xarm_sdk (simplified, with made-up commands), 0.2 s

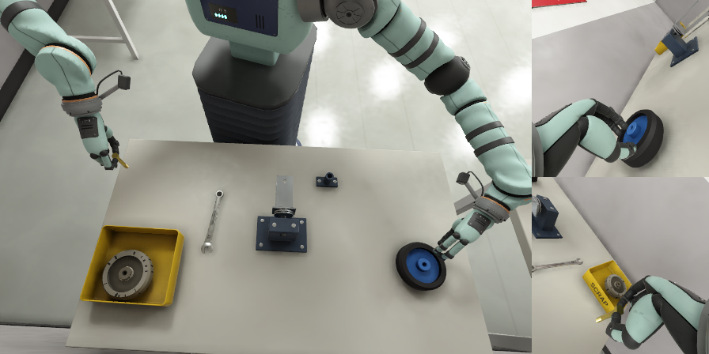R 481 -148 186, 0 -1 -100, 90 44 0, 3, tips 15 27 90, 16 48 92, 6 38 53. L 399 604 64, 37 -17 -91, -83 38 -41, 23, tips 13 -22 105, 18 -57 105, 3 -57 105. Base. Camera 660 255 720, -41 -13 -90, -32 95 1
right.set_servo_cartesian([480.8, -148.3, 186.2, 180.0, 0.4, 116.0])
right.set_gripper_position(32)
right.move_thumb(15.4, 27.5, 90.1)
right.move_index(15.7, 48.0, 91.7)
right.move_middle(5.6, 38.2, 52.9)
left.set_servo_cartesian([398.8, 604.5, 64.4, -155.7, 0.0, -114.4])
left.set_gripper_position(240)
left.move_thumb(12.9, -21.5, 104.8)
left.move_index(17.9, -57.2, 105.0)
left.move_middle(3.0, -56.7, 105.3)
base.move(0.0, 0.0, 0.0)

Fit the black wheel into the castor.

right.set_servo_cartesian([480.8, -148.2, 186.3, 179.9, 0.3, 116.1])
right.set_gripper_position(3)
right.move_thumb(15.9, 33.4, 87.8)
right.move_index(16.7, 41.9, 88.6)
left.set_servo_cartesian([397.6, 603.5, 47.5, -155.7, 0.0, -114.5])
left.set_gripper_position(234)
left.move_thumb(12.9, -21.4, 104.3)
left.move_index(17.1, -56.6, 105.3)
base.move(-0.1, 0.1, 0.0)
